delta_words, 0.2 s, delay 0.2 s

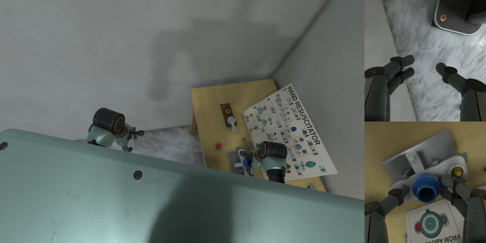R 330 806 142, 1 100 0, 22 0 97, 50, tips 0 -34 145, 12 34 147, -12 33 147. L -228 687 210, 0 100 0, -3 0 -100, 34, tips 0 26 145, 12 -25 147, -12 -25 146. Base. Camera 1605, 0 91 42, 100 0 0

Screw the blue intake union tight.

R right 1 away 1 ccw 52 open 1t500500500i500501500m500500500 L right 0 close 1t500500501i500500500m500500500 B500500500
